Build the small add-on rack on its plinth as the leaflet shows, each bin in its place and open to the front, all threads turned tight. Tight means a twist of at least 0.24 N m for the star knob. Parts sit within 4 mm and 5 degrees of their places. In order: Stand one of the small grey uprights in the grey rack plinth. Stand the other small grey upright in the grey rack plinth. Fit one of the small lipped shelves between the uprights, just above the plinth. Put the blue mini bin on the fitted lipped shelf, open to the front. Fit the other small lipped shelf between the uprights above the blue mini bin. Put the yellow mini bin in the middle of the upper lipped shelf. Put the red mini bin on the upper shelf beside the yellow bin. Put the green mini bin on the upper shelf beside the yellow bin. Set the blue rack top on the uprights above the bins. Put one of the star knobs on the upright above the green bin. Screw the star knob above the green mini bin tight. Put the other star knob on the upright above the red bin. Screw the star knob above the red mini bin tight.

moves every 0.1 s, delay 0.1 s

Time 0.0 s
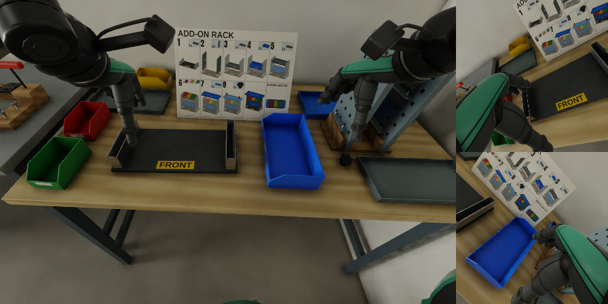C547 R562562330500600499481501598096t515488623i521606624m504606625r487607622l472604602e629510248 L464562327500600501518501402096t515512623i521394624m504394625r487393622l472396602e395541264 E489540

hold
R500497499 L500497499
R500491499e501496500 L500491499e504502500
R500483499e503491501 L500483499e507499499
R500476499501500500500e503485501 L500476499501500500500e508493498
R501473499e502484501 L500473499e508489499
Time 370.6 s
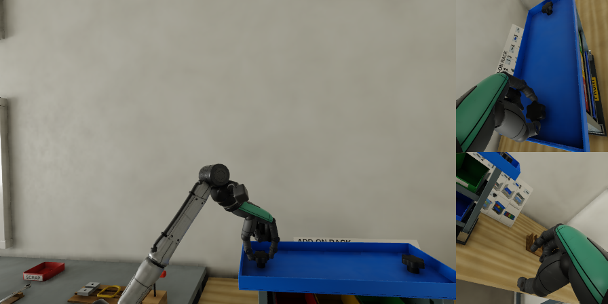C499 R622583285512594531535467588033t515514625i515580625m506543574r490540566l479539560e615541164 L523560371500600501407501462018t507475624i523430626m506455570r490458562l478459556e453571326 E530495

Lt500479498
Lt503479498i498518496
Lt497496500i503503500
Lt496500500i504500500
Lt497502500i503498500
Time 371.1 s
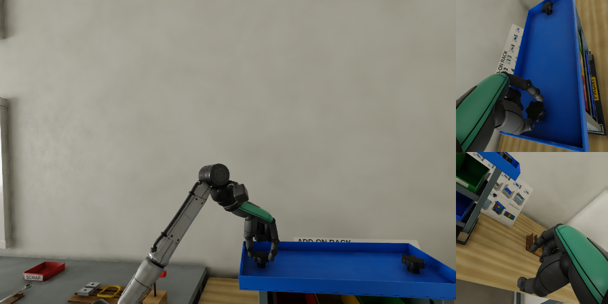C499 R622582285512594531535467587033t515514625i515580625m506543574r490540566l479539560e615541164 L523560371500600501407501462009t497469624i533436626m506455570r490458562l478459556e453571326 E530495

Lt502505500i498495500
Lt511508500i490492500
Lt518509500i483492500
Lt518506500i483495500
Lt511499499i490502499
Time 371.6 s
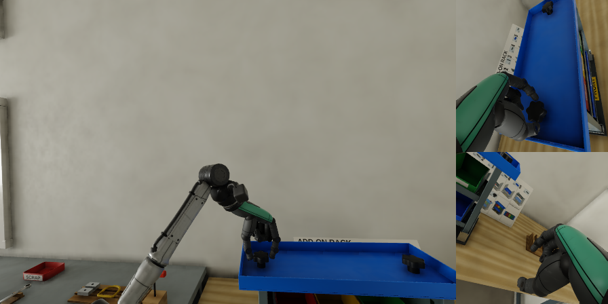C499 R622582285512594531535467588033t515514625i515580625m506543574r490540566l479539560e615541164 L523560371500600501407501462022t509478625i521427626m506455570r490458562l478459556e453571326 E530495

Lt505490498i497510498
Lt502483497i502517497
Lt498483497i503518497
Lt497483496
Lt496483496i503518496
Lt496482496i504518495
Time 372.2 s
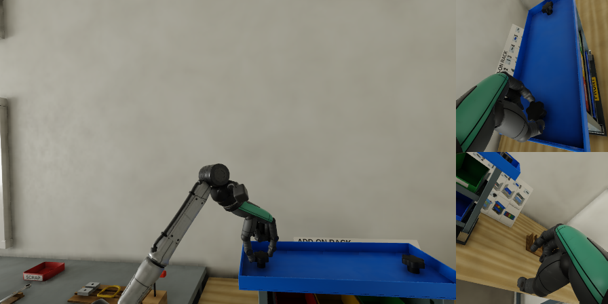C499 R622582285512594531535467588033t515514625i515580625m506543574r490540566l479540560e615541164 L523560371500600501407501462021t515477624i516428626m506455570r490458562l478459556e453571326 E530495

Lt496481496i505519495
Lt496480496i505519495
L499500500t498478497i504520496
Lt499478497
Lt502479498i499519496
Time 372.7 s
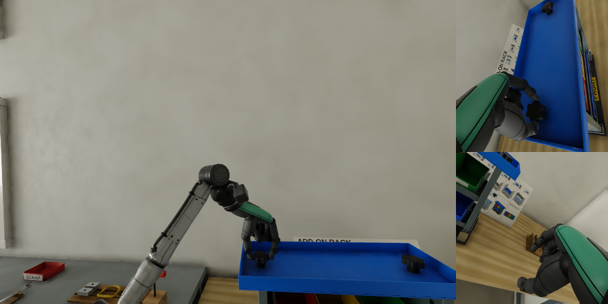C499 R622583285512594531535467588033t515514625i515580625m506543574r490540566l479539560e615541164 L523560371500600501407501462016t504474624i526432626m506455570r490458562l478459556e453571326 E530495

Lt497495500i503505499
Lt497498500i504502499
Lt496501500i503499500
Lt499503500i500497500
L500500500t507507500i493493500
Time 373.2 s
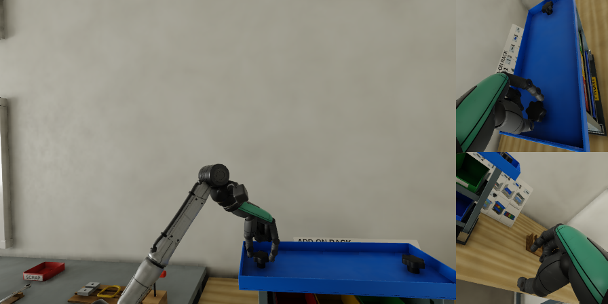C499 R622583285512594531535467588033t515514625i515580625m506543574r490540566l479539560e615541164 L523560371500600501407501462010t496470624i534435626m506455570r490458562l478459556e453571326 E530495

Lt516509500i485491500
Lt520507500i482493500
Lt514502499i487499500
Lt507494498i495507499
Lt502485497i500515497
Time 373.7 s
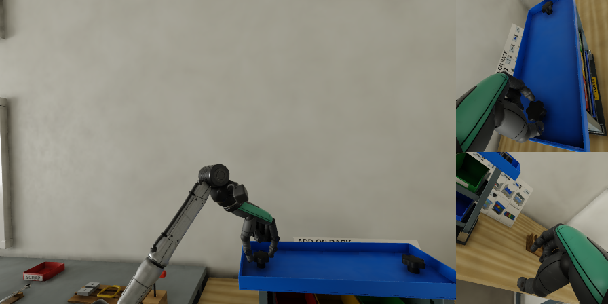C499 R622583285512594531535467588033t515514625i515580625m506543574r490540566l479539560e615541164 L523560371500600501407501462024t515479625i515426626m506455570r490458562l478459556e453571326 E530495

Lt501482496i502519496
Lt498483497
Lt497483496i504518496
Lt496482496i505518496
Lt495481496i505519495
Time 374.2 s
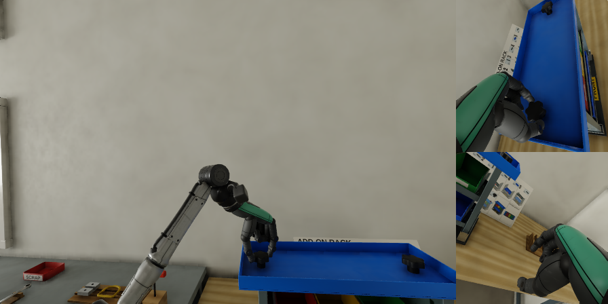C499 R622583285512594531535467588033t515514625i515580625m506543574r490540566l479539560e615541164 L523561371500600501407501463021t515478624i515428626m506455570r490458562l478459556e453571326 E530495

Lt495480496i505519495
Lt496479497i504520495
Lt498478497i503520495
Lt500478497i500520495
Lt502479497
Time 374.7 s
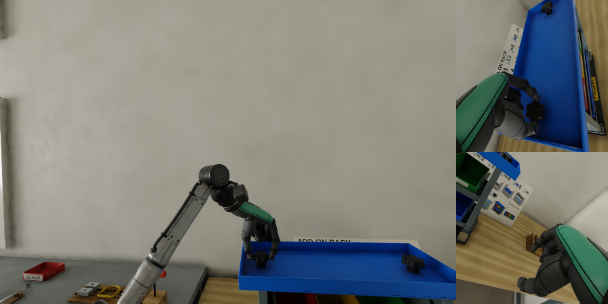C499 R622582285512594531535467587033t515514625i515580625m506543574r490540566l479539560e615541164 L523560370500600501407501462015t503474624i528432626m506455570r490458562l478459556e453571326 E530495

Lt495496500i503503500
Lt495499500i504500500
Lt497500500i503498500
Lt503504499i496495500
Lt512507500i487491500
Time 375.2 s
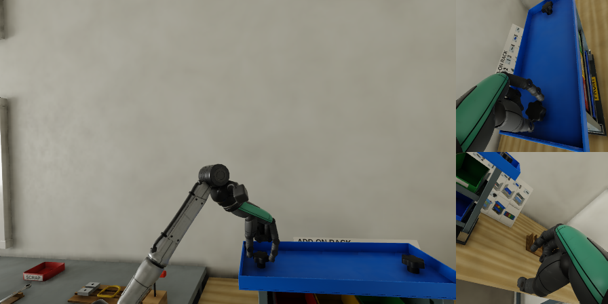C499 R622583285512594531535467588033t515514625i515580625m506543574r490540566l479539560e615541164 L523560371500600501407501462012t495472625i535435626m506455570r490458562l478459556e453571326 E530495

Lt519508500i482492500
Lt517505499i485496500
Lt510498499i492504500
Lt504489497i499512498
Lt501483497i501517497
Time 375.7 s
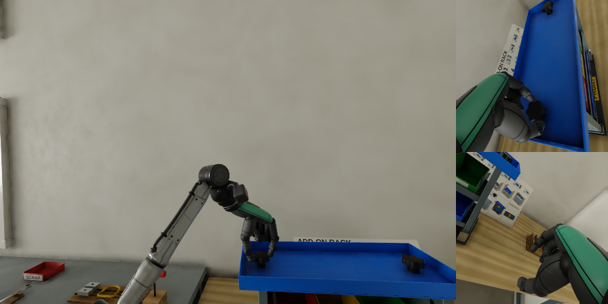C499 R622583285512594531535467588033t515514625i515580625m506543574r490540566l479539560e615541164 L523560371500600501407501462023t516479624i515427626m506455570r490458562l478459556e453571326 E530495

Lt498484497i502517497
Lt497484497i502516496
Lt496484497i504517496
Lt495483496i505517495
Lt495482496i506518495
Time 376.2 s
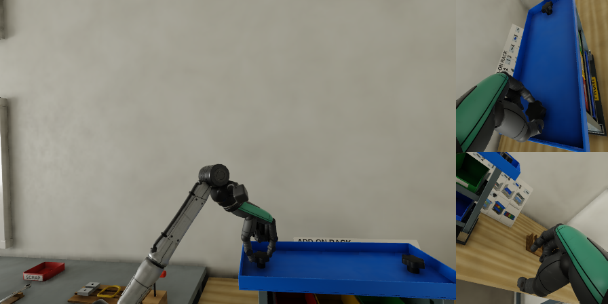C499 R622583285512594531535467588033t515514625i515580625m506543574r490540566l479539560e615541164 L523560371500600501407501462019t514476624i515430626m506455570r490458562l478459556e453571326 E530495

Lt496480496i506518495
Lt497479497i504519495
Lt499478498i501519496
Lt502479498i498519496
Lt496496500i503504500
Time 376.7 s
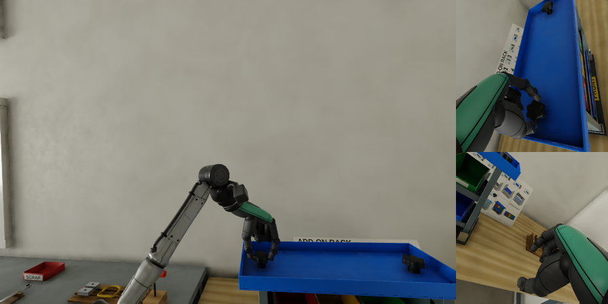C499 R622582285512594531535467588033t515514625i515580625m506543574r490540566l479539560e615541164 L523560371500600501407501462012t501472624i529434626m506455570r490458562l478459556e453571326 E530495

Lt496499499i504501499
Li504499499
Lt501504500i499496500
Lt509508500i492491500
Lt517509500i484491500
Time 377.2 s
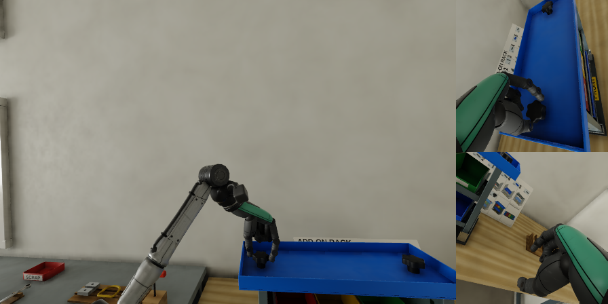C499 R622583285512594531535467588033t515514625i515580625m506543574r490540566l479540560e615541163 L523560371500600501407501462011t495471624i534435625m506455570r490458562l478459556e453571326 E530495

Lt520507500i483494500
Lt514500500i489501500
Lt506492499i496509499
Lt502485497i501516497
Lt501484497i502516497
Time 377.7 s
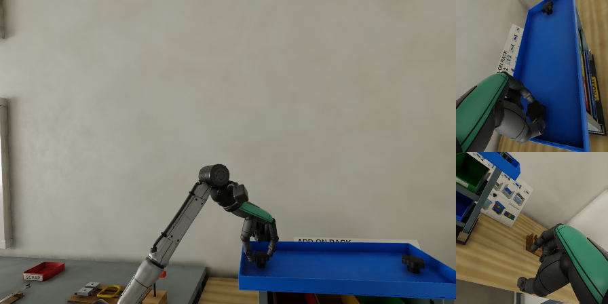C499 R622583285512594531535467588033t515514625i515580625m506543574r490540566l479539560e615541164 L523560371500600501407501462020t517477624i515429626m506455570r490458562l478459556e453571326 E530495

Lt497485497
Lt496485496i503515496
Lt495485497i504516496
Lt494484496i505517495
Lt495482497i505517496
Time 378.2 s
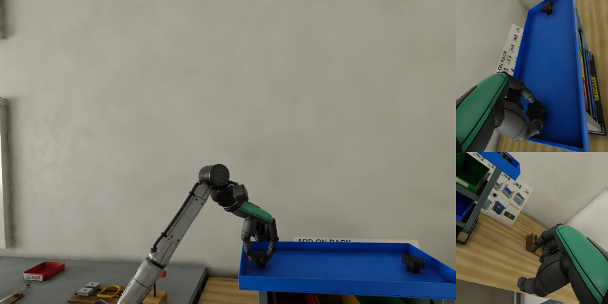C499 R622583285512594531535467588033t515514625i515580625m506543574r490540566l479539560e615541164 L523560371500600501407501462017t512475624i518431626m506455570r490458562l478459556e453571326 E530495

Lt496480497i504518496
Lt498479498i503518496
Lt500479497i500518495
Li498517495
Lt496498500i504501500
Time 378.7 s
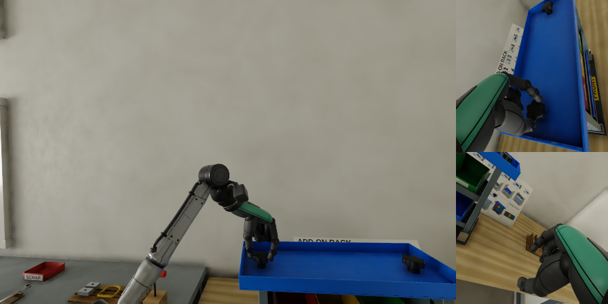C499 R622582285512594531535467587033t515514625i515580625m506543574r490540566l479539560e615541164 L523560371500600501407501462009t499470624i531436626m506455570r490458562l478459556e453571326 E530495

Lt495501500i504498500
Lt498503500i502496500
Lt505507500i495492500
Lt514509500i486491500
Lt519508500i481493500
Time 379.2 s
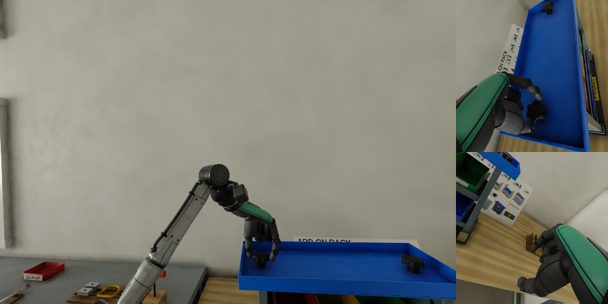C499 R622583285512594531535467588033t515514625i515580625m506543574r490540566l479539560e615541163 L523560371500600501407501462015t498473625i531431626m506455570r490458562l478459556e453571326 E530495

Lt517503500i486498500
Lt510495498i494505499
Lt503487497i500513498
L500500500t501484497i502517497
Lt497486497i502516497
Lt496486497
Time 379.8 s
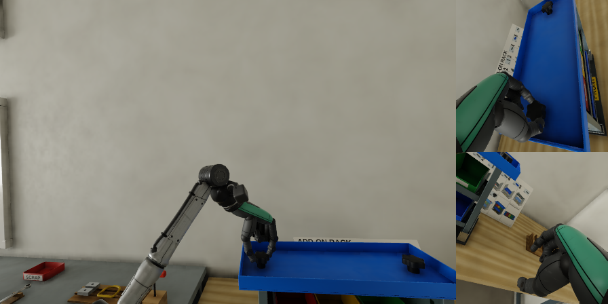C499 R622583285512594531535467588033t515514625i515580625m506543574r490540566l479539560e615541163 L523561371500600501407501462018t517475624i515430626m506455570r490458562l478459556e453571326 E530495

Lt496485497i504516496
Lt495484497i505516496
Lt495482496i506517495
Lt496481496i505517495
Lt497480497i503518496
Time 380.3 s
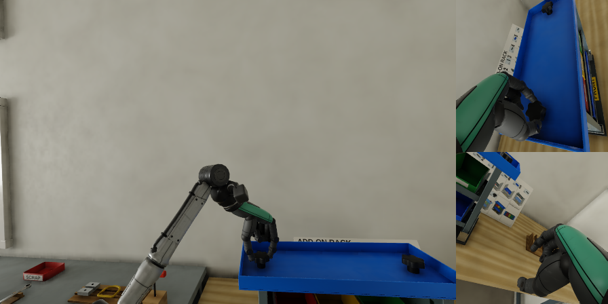C499 R622582285512594531535467588033t515514625i515580625m506543574r490540566l479539560e615541164 L523560371500600501407501462016t509475624i521431626m506455570r490458562l478459556e453571326 E530495

Lt500480498i501518496
Lt502480498i499518496
Lt496497500i504502500
Lt495500500i504498500
Lt496502500i503497500
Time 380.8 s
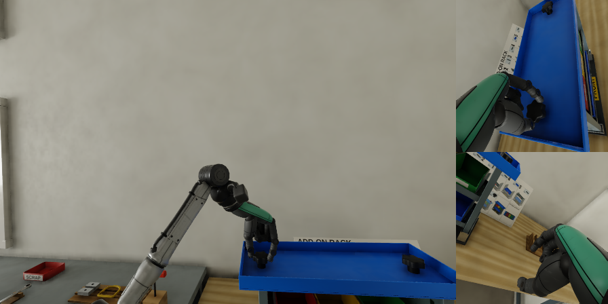C499 R622582285512594531535467587033t515514625i515580625m506543574r490540566l479540560e615541164 L523560371500600501407501462007t498469624i532438626m506455570r490458562l478459556e453571326 E530495

Lt502505500i498494500
Lt511508500i490491500
Lt518509500i482491500
Lt518507500i483494500
Lt513499499i490502499
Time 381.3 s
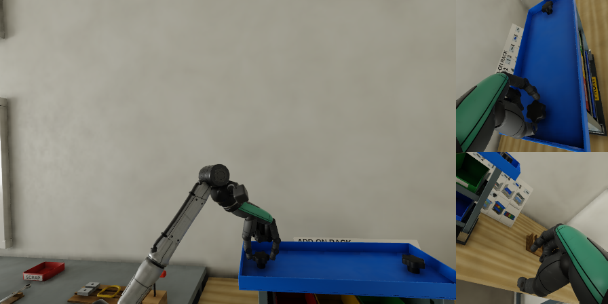C499 R622582285512594531535467588033t515514625i515580625m506543574r490540566l479539560e615541163 L523561371500600501407501462021t504478625i524427626m506455570r490458562l478459556e453571326 E530495

Lt506490498i498511499
Lt502483496i502517497
Lt497485497i502516497
hold
Lt496485497i503516496
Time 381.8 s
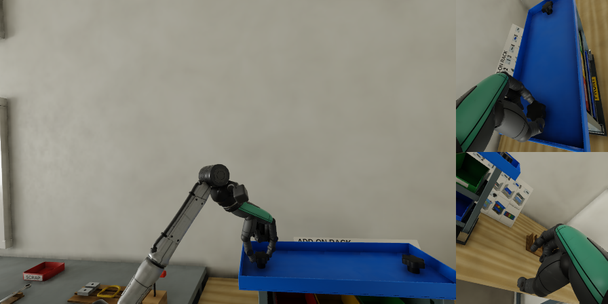C499 R622583285512594531535467588033t515514625i515580625m506543574r490540566l479539560e615541163 L523561371500600501407501462018t517475624i515430626m506455570r490458562l478459556e453571326 E530495

Lt496484497i505516496
Lt495483496i506517495
Lt495482496i505517495
Lt497481497i504518496
Lt499480498i502518496
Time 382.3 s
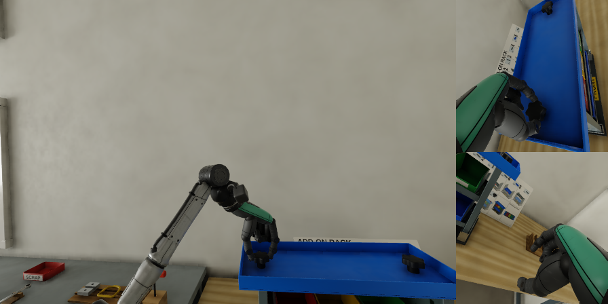C499 R622583285512594531535467588033t515514625i515580625m506543574r490540566l479539560e615541164 L523561371500600501407501462016t508474624i523432626m506455570r490458562l478459556e453571326 E530495

Lt501480498i500518496
Lt495496500i503503500
Lt495499500i503500500
Lt495501500i503497500
Lt500503500i501496500
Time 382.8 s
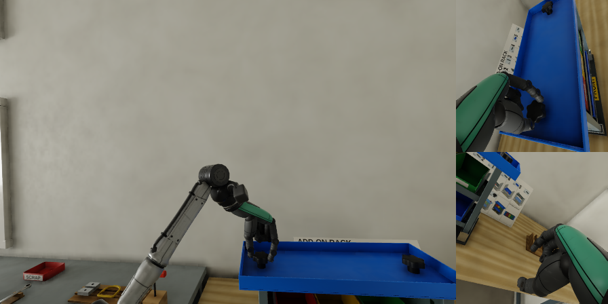C499 R622582285512594531535467588033t515514625i515580625m506543574r490540566l479539560e615541164 L523560371500600501407501462009t497470624i533437626m506455570r490458562l478459556e453571326 E530495

Lt508507500i494492500
Lt516509500i485491500
Lt519508499i482493499
Lt515502499i487499499
Lt508493498i495507499
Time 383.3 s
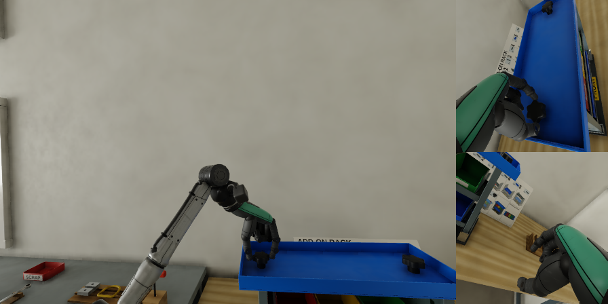C499 R622582285512594531535467588033t515514625i515580625m506543574r490540566l479539560e615541163 L523561371500600501407501462023t509479625i520426626m506455570r490458562l478459556e453571326 E530495

L500500500t502486497i500514498
Lt501484497i502517497
Lt497485497
Lt496486497i503516497
Lt495485497i505516496
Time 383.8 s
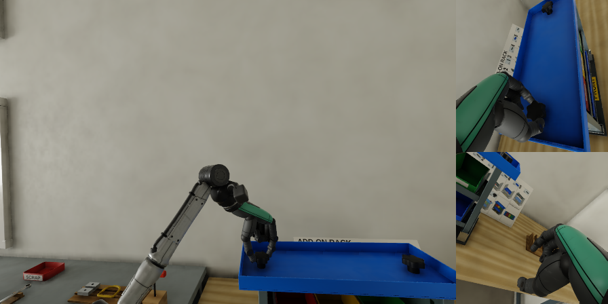C499 R622582285512594531535467588033t515514625i515580625m506543574r490540566l479539560e615541164 L523561371500600501407501462018t517475624i514430625m506455570r490458562l478459556e453571326 E530495

Lt495484497i506517496
Lt495482497i505517496
Lt496481497i504518496
Lt498480497i502518495
Lt500480497i500518495
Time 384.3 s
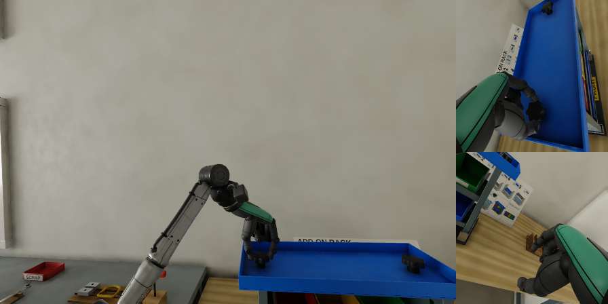C499 R622582285512594531535467587033t515514625i515580625m506543574r490540566l479539560e615541164 L523560371500600501407501462014t505473624i524433626m506455570r490458562l478459556e453571326 E530495

Lt503481498i498517496
Lt496498500i504502500
Lt495501500i505498500
Lt497502500i503496500
Lt503506500i497493500
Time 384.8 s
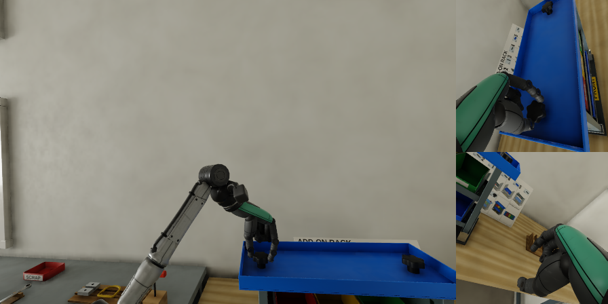C499 R622582285512594531535467588033t515514625i515580625m506543574r490540566l479539560e615541164 L523560371500600501407501462009t496470624i533437626m506455570r490458562l478459556e453571326 E530495

Lt512509500i488491500
Lt519509500i482492500
Lt517505500i484497500
Lt511497499i492504499
Lt504488498i499512498
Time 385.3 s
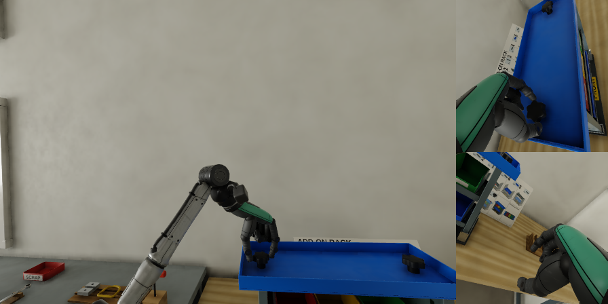C499 R622582285512594531535467588033t515514625i515580625m506543574r490540566l479539560e615541164 L523561371500600501407501462024t513479625i517426626m506455570r490458562l478459556e453571326 E530495

Lt501483497i502517497
Lt497485497i502516497
hold
Lt496485496i504516496
Lt496484496i505517496
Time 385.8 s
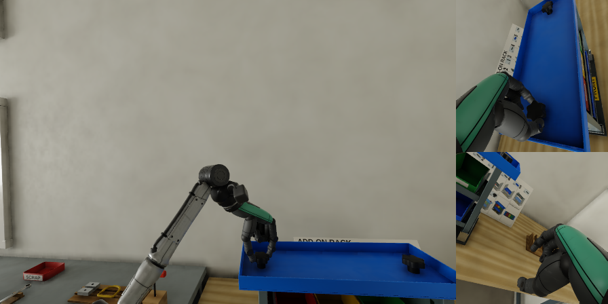C499 R622582285512594531535467588033t515514625i515580625m506543574r490540566l479539560e615541164 L523561371500600501407501462018t515475624i515430626m506455570r490458562l478459556e453571326 E530495

Lt496483496i506517495
Lt496481497i505518496
Lt497480497i503518495
Lt499480498i501518496
Lt502480498i499518496
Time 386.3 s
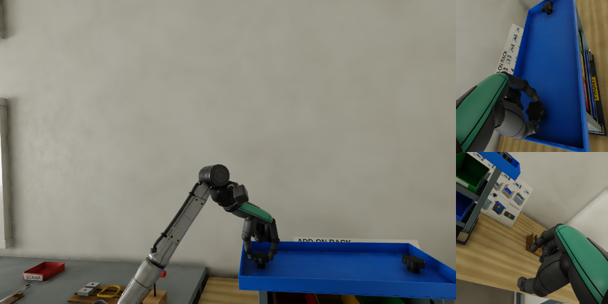C499 R622582285512594531535467588033t515514625i515580625m506543574r490540566l479539560e615541164 L523561371500600501407501462013t504473624i526434626m506455570r490458562l478459556e453571326 E530495

Lt496496500i504503500
Lt495500500i504499500
Lt496502500i504497500
Lt500504500i499495500
Lt509508500i491492500
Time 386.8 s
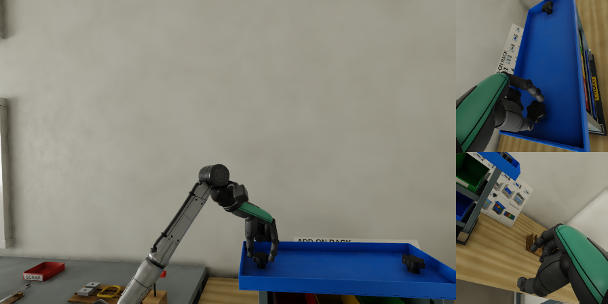C499 R622583285512594531535467588033t515514625i515580625m506543574r490540566l479539560e615541164 L523561371500600501407501462009t495470624i534436626m506455570r490458562l478459556e453571326 E530495

L500500499t517509500i483491500
Lt519507499i482494499
Lt514501499i489500499
Lt507491498i497509499
Lt502485497i501516498
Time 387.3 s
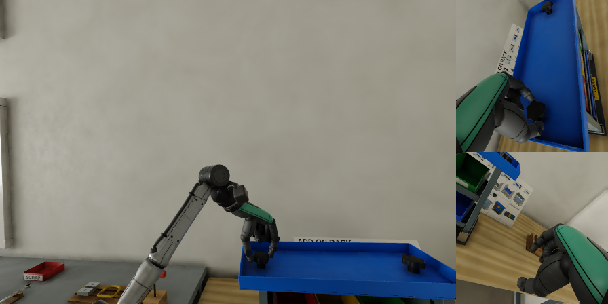C499 R622582285512594531535467588033t515514625i515580625m506543574r490540566l479539560e615541163 L523561371500600501407501462023t515479624i515426625m506455570r490458562l478459556e453571326 E530495

Lt500484497i502517497
Lt496485497
Li504516496
Lt495484497i505517496
Lt495483496i505517495
